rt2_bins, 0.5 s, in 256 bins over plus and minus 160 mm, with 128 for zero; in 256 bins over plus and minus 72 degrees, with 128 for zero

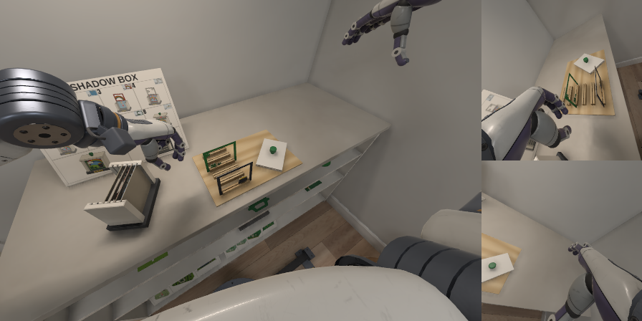R 479 -440 346, 0 0 -100, 100 0 0, 96, tips 15 -37 106, 21 130 107, 4 130 108, -12 131 104, -31 125 84. L 424 73 174, 0 -6 -100, -72 69 -4, 21, tips 15 -29 124, 24 -65 125, 6 -65 125, -10 -40 66, -22 -39 60. Base. Camera 126 -20 470, 64 -18 -75, -26 -96 0

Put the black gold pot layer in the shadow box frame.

0 128 128 128 128 128 128 0 128 128 128 128 128 128 128 128 128 128 128 128 128 128 128 122 51 127 132 129 192 200 128 128 128 128 128 128 128 128 128 128 128 128 128 128 128 128 128 128
